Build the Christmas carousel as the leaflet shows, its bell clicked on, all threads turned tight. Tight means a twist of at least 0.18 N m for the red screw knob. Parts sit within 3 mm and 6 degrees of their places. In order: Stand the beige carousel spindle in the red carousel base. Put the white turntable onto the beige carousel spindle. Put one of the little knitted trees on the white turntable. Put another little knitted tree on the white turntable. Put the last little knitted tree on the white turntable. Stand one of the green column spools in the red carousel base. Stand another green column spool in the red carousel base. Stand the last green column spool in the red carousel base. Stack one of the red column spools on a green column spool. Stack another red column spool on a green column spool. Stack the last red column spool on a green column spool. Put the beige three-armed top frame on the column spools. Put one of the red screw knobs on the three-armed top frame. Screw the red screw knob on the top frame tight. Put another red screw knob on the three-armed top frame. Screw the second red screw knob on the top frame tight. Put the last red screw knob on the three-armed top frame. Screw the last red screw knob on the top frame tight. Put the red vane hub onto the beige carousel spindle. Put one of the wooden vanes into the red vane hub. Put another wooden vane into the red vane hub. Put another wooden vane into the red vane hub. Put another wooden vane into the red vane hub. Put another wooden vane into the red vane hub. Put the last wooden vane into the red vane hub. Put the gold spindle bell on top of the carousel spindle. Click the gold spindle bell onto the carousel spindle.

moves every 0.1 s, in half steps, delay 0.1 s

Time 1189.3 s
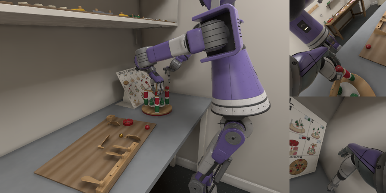C519 R544580606495591542488458590096t515488623i521606624m504606625r487607622e599491575 L515583510502600502443500582021t516472624i524436625m506436625r490457556e501520461

L502502498498508500500
hold
L500500500500500500500
hold
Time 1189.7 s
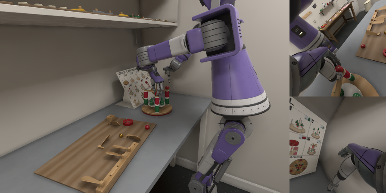C519 R544580606495591542488458590096t515488623i521606624m504606625r487607622e599492575 L515583510503600501446500584021t515472624i524436625m506436625r490457555e501520462

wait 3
Lt500493498i499502499m500502499
Lt500499500i500501500m500501500
Lt500501500i500499500m500499500
Lt500502500i500498500m500498500
Lt500502500i500498500m500497500
Lt500502500i500497500
Li500499500
Li500499500m500499500r500501503
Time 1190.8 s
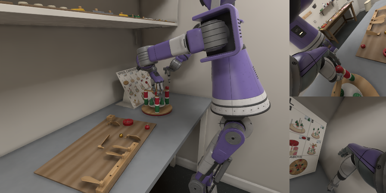C519 R544580606495591542488458590096t515488623i521606624m504606625r487607622e599492575 L515583510503600501446500584028t515475624i524432625m506432625r490457555e501520462

L500500500498482500500i500499500m500499500r500501505
L502502498498442500500m500499500r500501506
L500502498498412500500m500499500r500501505
L498500498498400498500r500501505e463516430
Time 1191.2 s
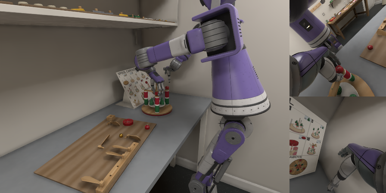C519 R544580606495591542488458590096t515488623i521606624m504606625r487607622e599492575 L515584510502600501419501559030t515476624i524431625m506431625r490458562e498523456

L500500498498398498500r500502504
L500500500498400498500r500501503
L500500500500400498500e472510408
L500500500500400498500
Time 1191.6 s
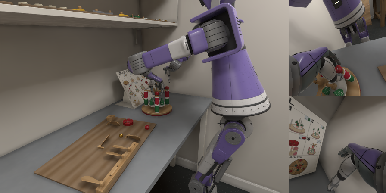C519 R544580606495591542488458590096t515488623i521606624m504606625r487607622e599492575 L515584510502600500401502485030t515476624i524431625m506431625r490460566e491525438

L500498500500400498500
L502500498500400498500
L502498500500404498500e489486429
L502498500500406498500e496494444
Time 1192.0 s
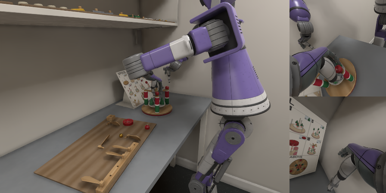C519 R544580606495591542488458590096t515488623i521606624m504606625r487607622e599492575 L515584509502600500437501422030t515476624i524431625m506431625r490460566e489525420

L504498500500410498500e513536451
L504502500498408498500e530572464
L500500500498400500500
L498496502500398502500
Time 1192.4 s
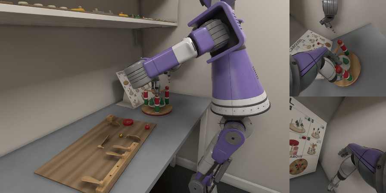C519 R544580606495591542488458590096t515488623i521606624m504606625r487607622e599491575 L515584509503600499503499400030t515476624i524431625m506431625r490460566e493535413

L500498502500398502500
L500500502498402502500
L500500502498410500500
L500498502498444500500
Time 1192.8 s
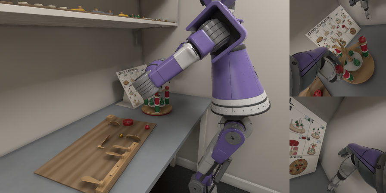C519 R544580606495591542488458590096t515488623i521606624m504606625r487607622e599492575 L515584510504600501570498429030t515476624i524431625m506431625r490460566e501548422

L500500500498482502500
hold
hold
Le492490505
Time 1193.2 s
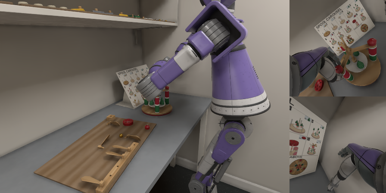C519 R544580606495591542488458590096t515488623i521606624m504606625r487607622e599491575 L515584509503600501576499434030t515476624i524431625m506431625r490460566e502549424

Le476468508
Le465450510
L500498500e463440514
Le467440516
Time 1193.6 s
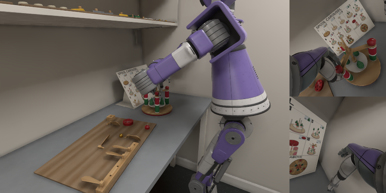C519 R544580606495591542488458590096t515488623i521606624m504606625r487607622e599492575 L515584510502600501575499434030t515476624i524431625m506431625r490460566e496540426

Le469436518
Le473436520
L500500500e477436521
L500500500e485450517
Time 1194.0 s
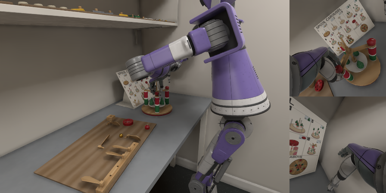C519 R544580606495591542488458590096t515488623i521606624m504606625r487607622e599492575 L515584510502600501575499434030t515476624i524431625m506431625r490460566e490526430

Le493476508
hold
hold
hold
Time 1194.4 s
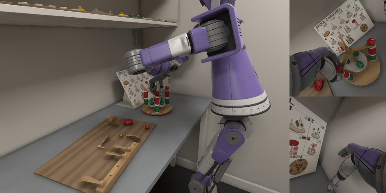C519 R544580606495591542488458590096t515488623i521606624m504606625r487607622e599492575 L515584510502600501575499434030t515476624i524431625m506431625r490460566e489523432

L500500500500504500500t500499500m500501500
L500500500500508500500t500495500i499504500m500505500
L500500500500512500500
L500500500500522500500
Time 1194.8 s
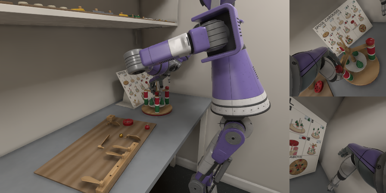C519 R544580606495591542488458590096t515488623i521606624m504606625r487607622e599492575 L515583510502600501572499430024t515472624i524434625m506434626r490460566e489522430

L500500500502554500500t500495499i500501500m500502499
L500502498502586500500t501486495i499505498m500506497r500500497e483454447
L502502496502602500500t502477492i499509497m500510495
L502500498502598500500t501481493m500510496r500500497e487426481
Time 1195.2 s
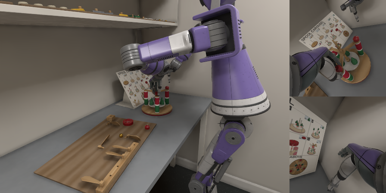C519 R544580606495591542488458590096t515488623i521606624m504606625r487607622e599492575 L515584509502600500523499403021t516469623i523434625m506434625r490460564e486513422

L500498500504576500500t501479493i499511497m500513495r500500497
L500498502502554498500t501478492i498512497m500514495
L502498502502542498500i498511497r500500497
L502498500502540500500t501481494i499508498m500511496r500499497
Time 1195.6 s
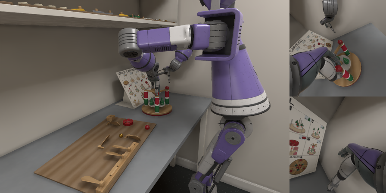C519 R544580606495591542488458590096t515488623i521606624m504606625r487607622e599492575 L515584509503600501478501403020t515470624i523436625m506434625r490460560e485500424

L498498500500540502500t500488497i499504499m500506498e504464528
L498500502500542502500t500490497r500499497e500516502
L500500502502546500500i499504499e499560482
L500498500502548498500r500499498e501576482
